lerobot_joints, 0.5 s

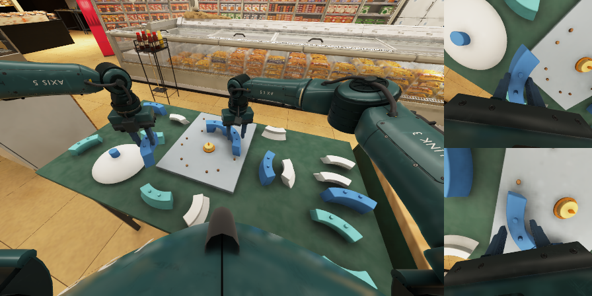R joints 93 8 -106 56 -79 79 -143, 577 -57 74, 0 -1 -100, -16 99 -1, 49. L joints 116 48 -123 98 -74 75 53, 476 259 134, -1 -1 -100, 17 -99 0, 33. Torso joints 372. Base. Head 0 46. Camera 110 0 481, 70 0 -72, 0 -100 0
{"right_j1.pos": 92.9, "right_j2.pos": 8.5, "right_j3.pos": -106.2, "right_j4.pos": 56.5, "right_j5.pos": -79.2, "right_j6.pos": 78.7, "right_j7.pos": -142.8, "right_grip.pos": 44, "left_j1.pos": 116.0, "left_j2.pos": 47.7, "left_j3.pos": -122.9, "left_j4.pos": 98.3, "left_j5.pos": -73.8, "left_j6.pos": 75.2, "left_j7.pos": 53.2, "left_grip.pos": 30, "t1.pos": 372.2, "forward.pos": 0.0, "left.pos": 0.0, "turn_left.pos": 0.0, "pan.pos": 0.0, "tilt.pos": 45.8}

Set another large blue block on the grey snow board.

{"right_j1.pos": 95.1, "right_j2.pos": 9.9, "right_j3.pos": -106.2, "right_j4.pos": 58.9, "right_j5.pos": -78.0, "right_j6.pos": 79.8, "right_j7.pos": -140.7, "right_grip.pos": 44, "left_j1.pos": 114.8, "left_j2.pos": 44.0, "left_j3.pos": -121.8, "left_j4.pos": 95.3, "left_j5.pos": -72.7, "left_j6.pos": 75.2, "left_j7.pos": 53.9, "left_grip.pos": 0, "t1.pos": 371.9, "forward.pos": 0.1, "left.pos": 0.2, "turn_left.pos": 0.0, "pan.pos": 0.1, "tilt.pos": 45.8}
